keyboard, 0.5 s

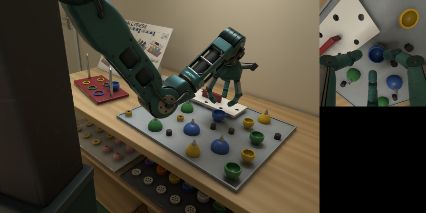R 242 373 779, 4 99 11, -37 11 -92, 46, tips 0 -32 153, 27 16 153, -27 16 153. Base. Camera 468, 2 47 88, 100 -3 0

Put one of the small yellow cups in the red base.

> d75 f17 s50 i1 e7 z3
